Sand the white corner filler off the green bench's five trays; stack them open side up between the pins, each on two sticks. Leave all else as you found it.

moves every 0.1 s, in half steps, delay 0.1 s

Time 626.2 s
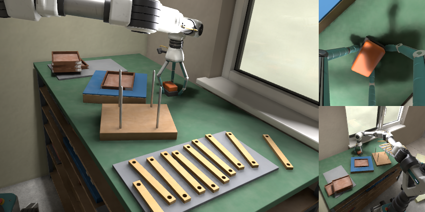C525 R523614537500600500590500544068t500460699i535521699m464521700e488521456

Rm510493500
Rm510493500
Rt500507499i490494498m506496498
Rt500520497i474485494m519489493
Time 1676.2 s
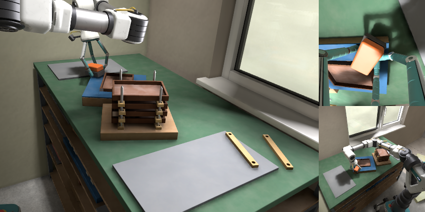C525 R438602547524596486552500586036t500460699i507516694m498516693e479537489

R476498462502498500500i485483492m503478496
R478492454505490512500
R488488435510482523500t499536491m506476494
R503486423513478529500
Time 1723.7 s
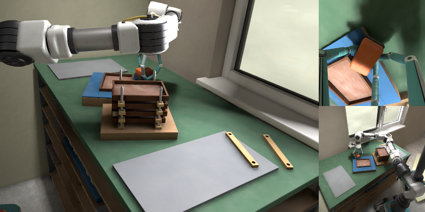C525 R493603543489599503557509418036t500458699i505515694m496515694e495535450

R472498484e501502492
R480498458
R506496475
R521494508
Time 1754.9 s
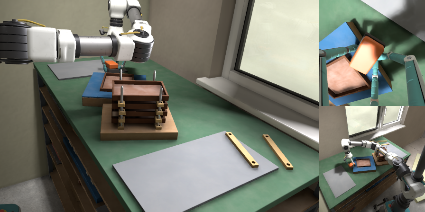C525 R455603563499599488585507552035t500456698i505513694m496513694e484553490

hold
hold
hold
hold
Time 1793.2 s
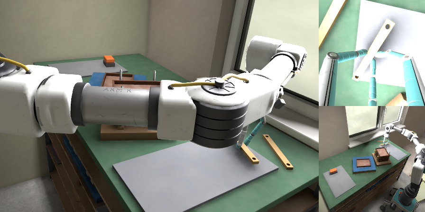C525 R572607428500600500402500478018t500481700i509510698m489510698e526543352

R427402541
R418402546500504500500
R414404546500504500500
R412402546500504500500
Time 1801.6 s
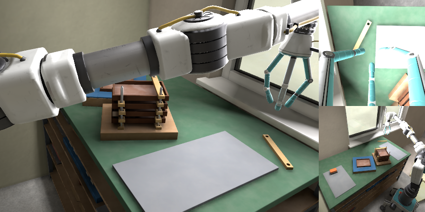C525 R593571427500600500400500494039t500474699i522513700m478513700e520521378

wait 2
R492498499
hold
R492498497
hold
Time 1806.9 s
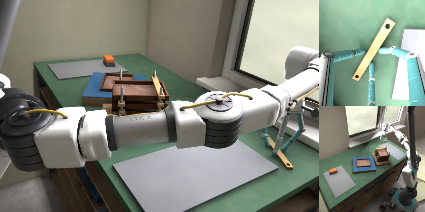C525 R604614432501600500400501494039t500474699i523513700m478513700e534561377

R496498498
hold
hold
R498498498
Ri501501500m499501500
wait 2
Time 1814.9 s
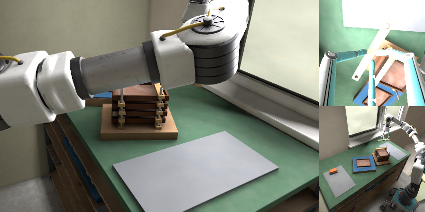C525 R527561450501600500401501489022t500480699i514508698m486508698e522521367

R364506528
R364508528500496502500
R366508528
R374506525500496500500
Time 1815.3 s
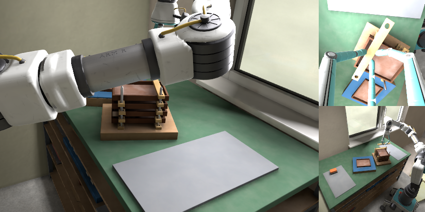C525 R505563454501600500401501487022t500480699i514508698m486508698e521521373

R384506523
R405504519
R429504512500498502500
R458500506
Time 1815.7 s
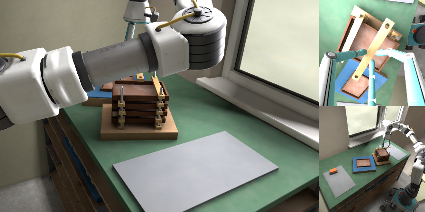C525 R485564458502600500401502486022t500480699i514508698m486508698e519520382

Re477422472
R492498501
Re479422466
Re479422466
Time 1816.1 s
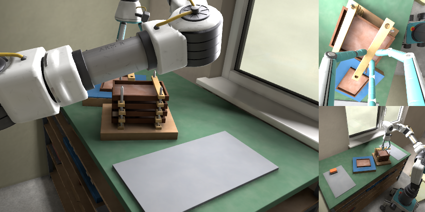C525 R480565459500600500401501485022t500480699i514508698m486508698e518519384

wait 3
R500498500
Re479420464
Re481420466
Re481420466
Re479420466
Re479420466
Re479420466
hold
hold
R480504498e498492498
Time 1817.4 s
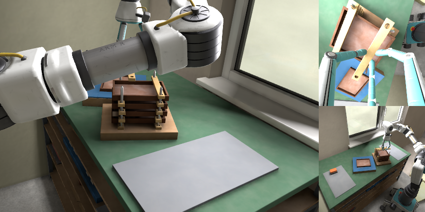C525 R481565459500600501401500485022t500480699i514508698m486508698e518520384

R465512495e496484496
R457522494e496486498
R459530494
R474532496
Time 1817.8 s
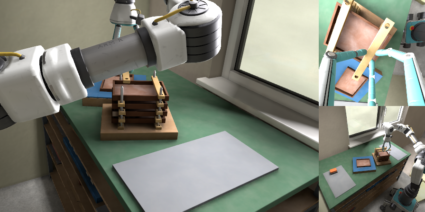C525 R476567459501600500401501485022t500480699i514508698m486508698e518517384

R486530499
R494526499
R496524500
R496516500
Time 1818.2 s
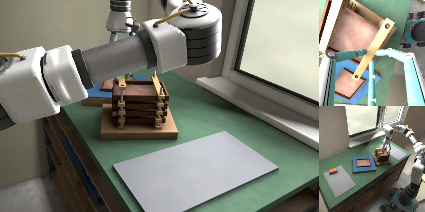C525 R474572458501600500401501485022t500480699i514508698m486508698e518519384

hold
hold
hold
R498510500
R498520500
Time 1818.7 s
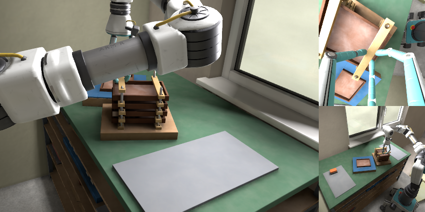C525 R474574458500600501401501485022t500480699i514508698m486508698e518520384

R498526498
R498522498
R498514500
R496506500
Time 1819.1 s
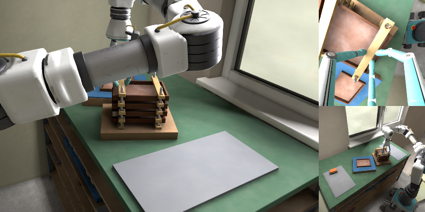C525 R474578458500600500401500485022t500480699i514508698m486508698e519522384

hold
hold
Rt500507498i500496499m500496499
Rt500502500i500499500m500499500
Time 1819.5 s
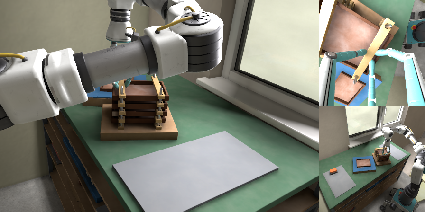C525 R474579458500600501401501485022t500480699i514508698m486508698e519522384

Rt500499500i501500500m499500500
Rt500499500i501501500m499501500
Rt500498500i502501500m498501500
Rt500498500i503501500m497501500
Rt500497500i503501500m497501500
Rt500498500i504502501m496502501
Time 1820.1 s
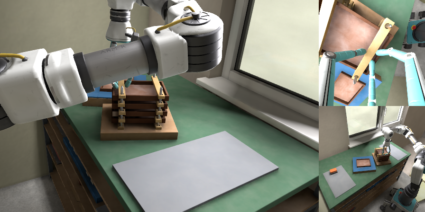C525 R474579458500600501401501485028t500477699i516510698m484510698e519522384

Ri504502501m496502501
Ri504502501
Rm498501500
Rm498501500
hold
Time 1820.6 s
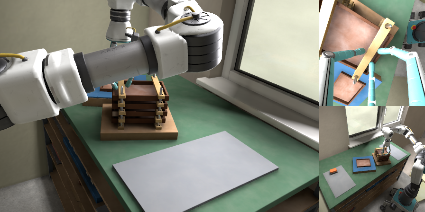C525 R474579458500600501401500485036t500475699i521512699m479512699e519522384

Ri502502500
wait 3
R498480500t500494500i507505501m495503500
R496458502t500488500i514509500m490506500
R495426510500496500500t500484500i517510500m486508500
R492410523500488500500t500484500i514508500m485509500e476446520
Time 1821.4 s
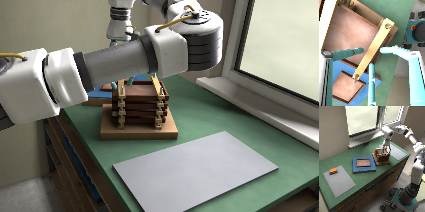C525 R474577458500600500401500485051t500468699i528517700m473515699e519521384

R490426547498476500500t500484500i512507500m485509500e469442533
R486456570498464498500t500484500i512507500m485509500e465458553
R486482586500456498500t500483500i514508500m485509500e466480567
R486494594500452500500t500483500i515508500m485509500e467498575
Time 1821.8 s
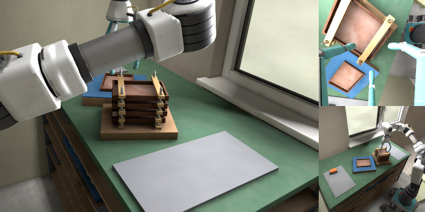C525 R473565464500600500403500474094t500446700i546527699m454526699e514513389

R484496594502450500500t500483500i515508500m485509500
R484498594502450500500t500484500i515508500m485509500
R482500594502452500500t500484500i515508500m485508500
R482498592502452500500t500484500i515509500m485508500
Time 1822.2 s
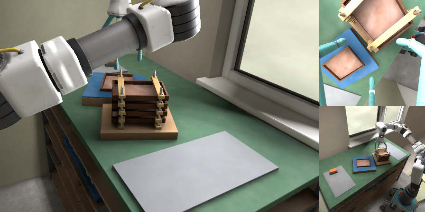C525 R471564480500600500414500448140t500423700i566538700m434538700e508512402

R482498592502452498500t500488500i511507500m489506500
R484500592502450498500
R484504592500450500500t500498500
R486510588500452500500
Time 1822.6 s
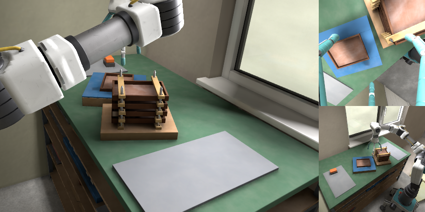C525 R469564495500600500432500427175t500406700i582548700m418547700e500513415

R485522584500452500500
R487532577502452498500
R486546572502450498500
R488556567502450500500
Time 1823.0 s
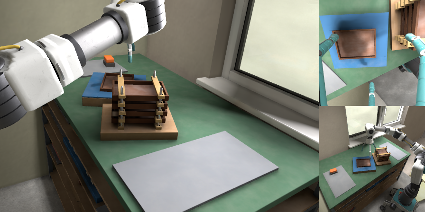C525 R467567510500600499455499411175t500406700i582548700m418547700e490516427

R488564563502452500500
R489566561502452500500
R489564557502454500500
R489558553502458500500
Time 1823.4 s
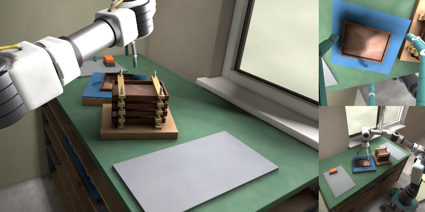C525 R465578521500600499481499402175t500406700i582548700m418547700e483522435

R490548543502466500500
R493534531502474498500
R495520516
hold
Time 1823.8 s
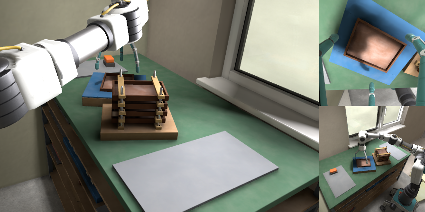C525 R464586529500600499502499400175t500406700i582548700m418547700e476527441

R496502502500498500500
hold
hold
hold
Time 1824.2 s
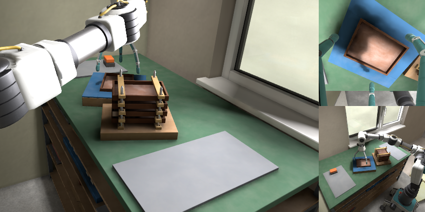C525 R464588530500600499506499400175t500406700i582548700m418547700e474528442

R496516496502500500500
R495536494504500500500
R497560492506500499500
R497570492506500499500
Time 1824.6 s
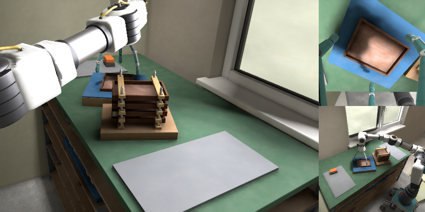C525 R464590529500600500506500400175t500406700i582548700m418547700e476529441

R497564494
R498550496
R496530498
hold
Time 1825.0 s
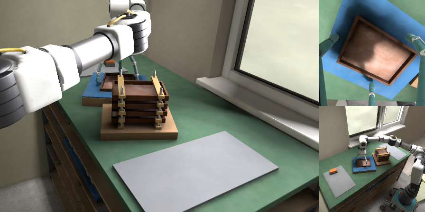C525 R464601529500600503506503400175t500406700i582548700m418547700e481534439

hold
hold
hold
Rt500505500i496497500m505498500
Rt500511500i491495500m510495500
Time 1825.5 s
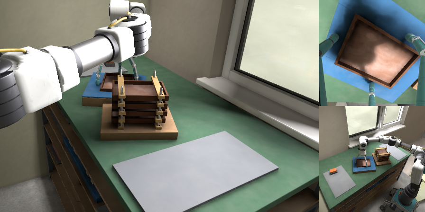C525 R464603529500600503506503400175t500406700i582548700m418547700e482535439

Rt500511500i491494500m510494500
Rt500511500i491495500m509494500
Rt500511500i491495500m509494500
Rt500511500i501501500m499501500
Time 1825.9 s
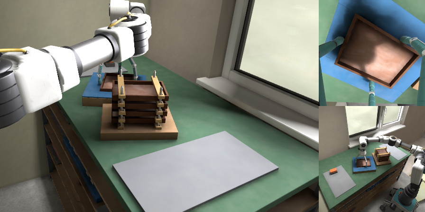C525 R464603529500600503506503400149t500420700i571541700m429540699e482535439

Rt500503501i494497502m507497502
Rt500507502i485492503m516493503
Rt500512502i478488503m523488503
Rt500514502i479490503m521490503
hold
Ri480492502m521492502
hold
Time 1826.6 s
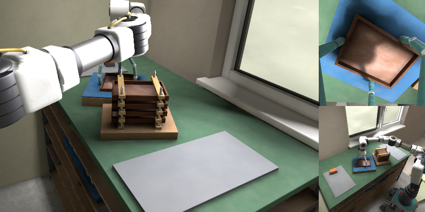C525 R464603529500600503506503400145t500423700i570539700m431539700e481535439

Ri479492502
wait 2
R498478498
R500454496500502500500
R503424486500514500500i479493502
R508406475500528500500
R513396467500540500500t500509501i477493503m523492502
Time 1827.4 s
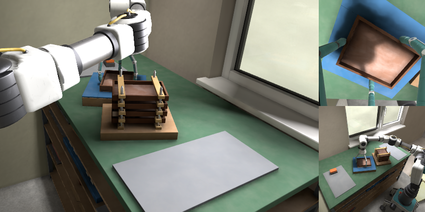C525 R464597528500600503504503400143t500426701i570539700m431539700e481532438

R515392463498546500500
R514390459498550500500t500508501m522493502
R516392458498552500500
R518400452498552500500
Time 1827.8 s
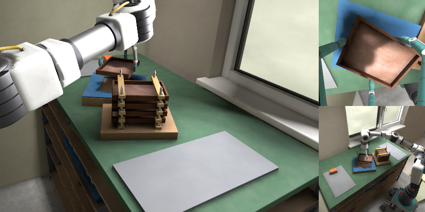C525 R467580523501600503479503402143t500426701i570540700m431539700e484523434

R521414446498550500500i477494503m523494503
R528436431498550500500
R533456421498550500500
R540476408498550500500
